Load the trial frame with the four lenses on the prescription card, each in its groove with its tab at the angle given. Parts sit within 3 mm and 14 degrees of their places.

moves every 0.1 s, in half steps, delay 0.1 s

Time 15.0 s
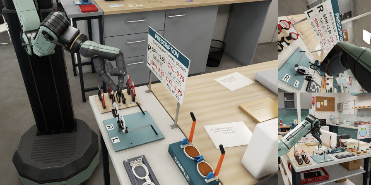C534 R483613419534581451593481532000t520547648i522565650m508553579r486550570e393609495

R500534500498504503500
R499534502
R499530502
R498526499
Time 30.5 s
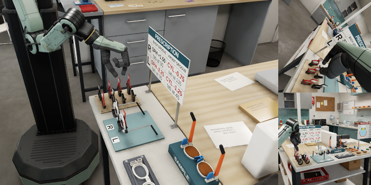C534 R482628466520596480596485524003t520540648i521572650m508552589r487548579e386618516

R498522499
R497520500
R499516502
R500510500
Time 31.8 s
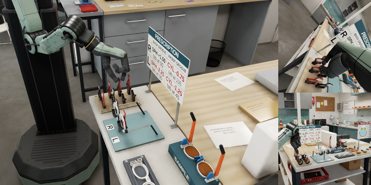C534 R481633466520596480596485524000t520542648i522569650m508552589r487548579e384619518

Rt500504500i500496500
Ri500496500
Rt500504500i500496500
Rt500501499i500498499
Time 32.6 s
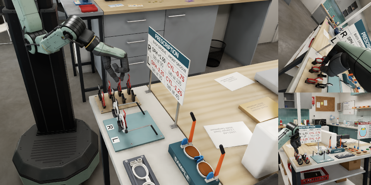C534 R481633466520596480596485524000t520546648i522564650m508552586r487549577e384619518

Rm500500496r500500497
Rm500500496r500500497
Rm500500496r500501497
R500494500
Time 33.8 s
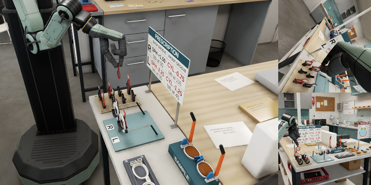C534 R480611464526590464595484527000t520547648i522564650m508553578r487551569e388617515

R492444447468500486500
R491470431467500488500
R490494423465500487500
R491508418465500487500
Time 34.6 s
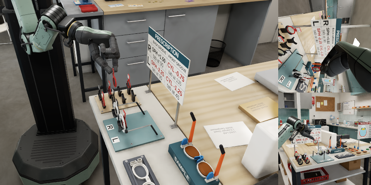C534 R478606431540557429591481536000t520547648i522564650m508553578r487551569e381619515

R496544462485502494500
R497540483489502494500
R498530496492500497500
R500518500
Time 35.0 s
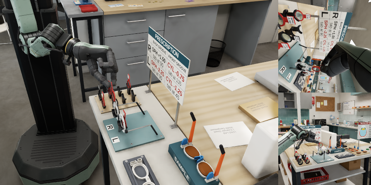C534 R477614425542549424591481537000t520547648i522564650m508553578r487551569e378620518

R500508500
hold
hold
hold
R500508500
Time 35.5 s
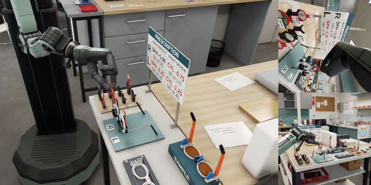C534 R477615425542549424591481538000t520547648i522564650m508553578r487551569e377620518

R501518498
R500528497501498498500
R500532497503496500500
R498534499
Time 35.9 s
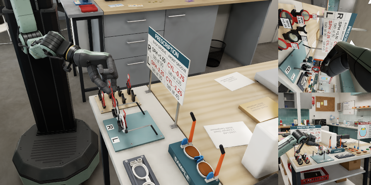C534 R477620425543549424590480538000t520547648i522564650m508553578r487551569e377620519

R500530500500498500500
R500528500
R500522500
R499518502
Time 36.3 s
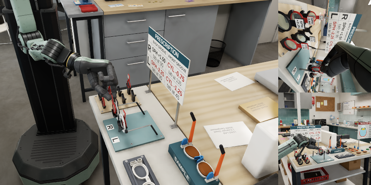C534 R477627424544550425590480539000t520547648i522564650m508553578r487551569e376620520

R499514502
R499510502
R499506502
hold
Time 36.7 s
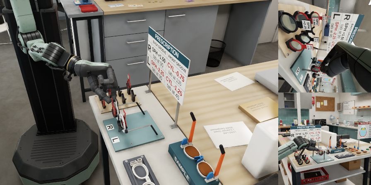C534 R477629425544550425590480539000t520547648i522564650m508553578r487551569e375620521

hold
hold
R500500500t500502500i500497499
Rt499500500i500499500
Rt500499500i500501500
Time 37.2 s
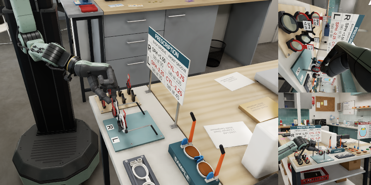C534 R477629425544550425590480539000t520546648i522564650m508553578r487551569e375620521

Ri500501500
Rt501499500i500501500
Ri500502500
Rt500496500i499505500m500500501r500500501
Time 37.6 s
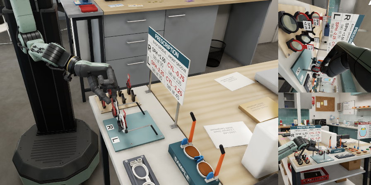C534 R477629425544550425590480539000t520545648i522566650m508553578r487551569e375620521

Rt500495500i499506500m500501504r500499505
Rm500501505r500498507
Rt500499500m500500505r500498508
Ri500501500
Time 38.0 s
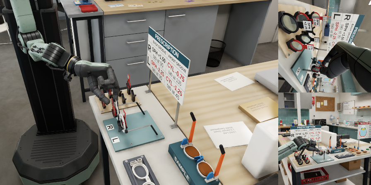C534 R477629425544550425590480539003t520540648i521571650m508554582r487549573e375620521

Rm500500503r500500503
Rm500500503r500500502
hold
Rm499500502
Rm499500502
hold
R500496500m500499501
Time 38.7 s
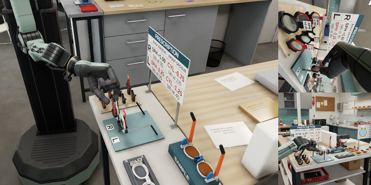C534 R477629425544550425590480539003t520540648i521572650m508553588r487548580e375620521

R500486500m500499501
R496478509
R488472523503500500500
R480476545508500503500
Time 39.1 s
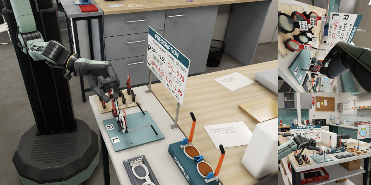C534 R476626426544550425590480539003t520540648i521572650m508553589r487548580e374621522

R471484563511502506500
R466498569514502505500
R468510563514500505500t500499500
R477522548511500506500
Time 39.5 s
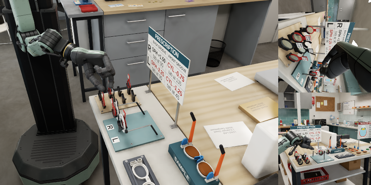C534 R471623438542556429591480537003t520540648i521572650m508553589r487548580e370622529

R486532532509500504500
R494530515506500502500
R496522505
R499512502502500501500
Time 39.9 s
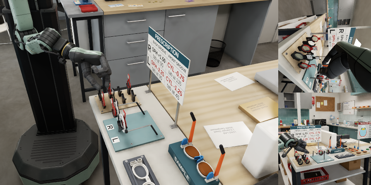C534 R467629446540562433591480536004t520540648i521572650m508553589r487548580e366622534

hold
R500502500
hold
hold
R500506500
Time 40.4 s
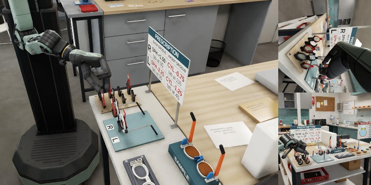C534 R467631446540563433591480535004t520540648i521572650m508553589r487548580e365622535

R500512500
R500518500
R500522500
R500522500
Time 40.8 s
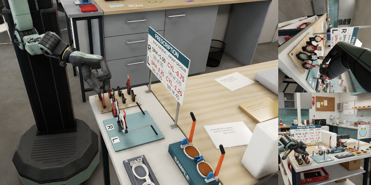C534 R467634446540563433591480535004t520540648i521572650m508553589r487548580e365622535

R500516500
R500510500
R500508500
hold
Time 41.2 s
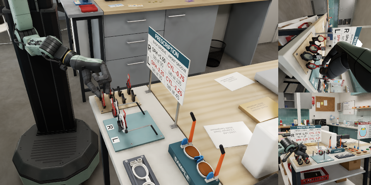C534 R467637446540563433591480535004t520540648i521572650m508553589r487548580e364622536

hold
hold
Rt500503500i500496500
Rt500504500i501494500
Rt500504500i501494500
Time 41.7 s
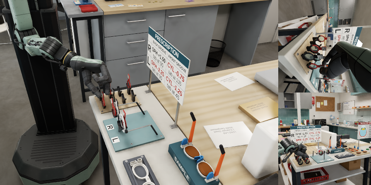C534 R467638446540563433591480535001t520541648i521570651m508553589r487548580e364622536

Rt500504500i501494500
Rt500504500i501495500
Rt500504500i500496499
Rt500500499
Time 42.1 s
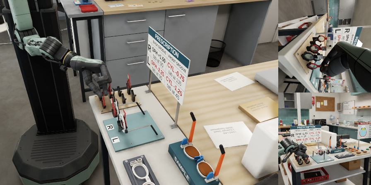C534 R467638446540563433591480535000t520545649i522564651m507553589r487548580e364622536

Rt500504498i500494498m500500499r500500499
Rt501508497m501500496r500500496
hold
Rt501508498m500500496r500500496
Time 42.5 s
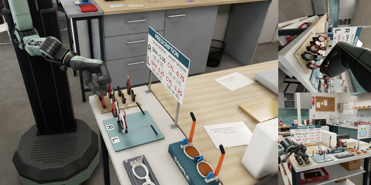C534 R467638446540563433591480535000t520543648i523561650m508553586r487548576e364622536

R500496500m500500496r500500497
R500488500m500500496r500500497
R498476499502500501500m500500496r500501497
R500462497
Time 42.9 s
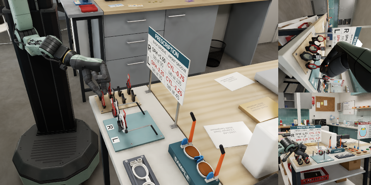C534 R467635446539563434591480535000t520543649i523561650m508553581r487549573e365622535

R502448494506500502500m500501497r500501497
R506434489514500505500
R509422482520500507500
R513414472523500509500m500500499r500501499
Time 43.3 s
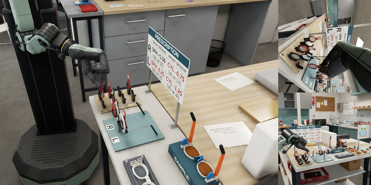C534 R467624445538569438592480534000t520543649i523561650m508554578r487550570e369622530

R516416462524500511500
R521428451524500511500
R524438443526500509500
R528454431527502510500
